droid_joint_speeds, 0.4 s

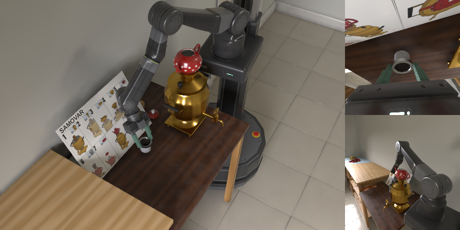R joints 21 73 64 34 50 62, 611 -164 76, 13 42 -90, -96 29 0, 58. Torso joints 525. Camera 1564 436 1429, -62 -30 -73, -44 90 0

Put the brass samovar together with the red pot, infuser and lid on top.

[0.01, -0.46, 0.27, -0.09, 0.17, 0.13, 0.59, 0.000]
